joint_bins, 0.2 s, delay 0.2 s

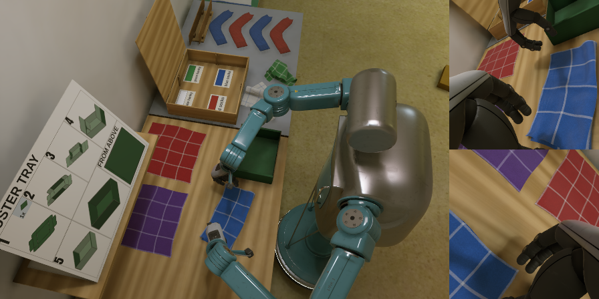R joints 89 -5 -88 70 66 -93 82, 485 69 82, -43 -3 -90, 89 -16 -42, 46, tips 15 17 124, 22 78 125, 4 77 125. L joints 64 75 -59 108 102 -57 -30, 463 305 118, -6 -5 -100, -57 82 -1, 46, tips 15 -16 124, 21 -78 126, 4 -77 125. Torso joints 252. Base. Camera 358 618 1256, 13 -50 -85, -97 -25 0

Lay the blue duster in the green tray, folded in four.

128 128 128 129 128 128 128 122 128 128 128 128 128 128 128 128 128 137 124 122 129 126 126 126 123 128 128 128 128 128 128 128 128 128 128 128 128 128
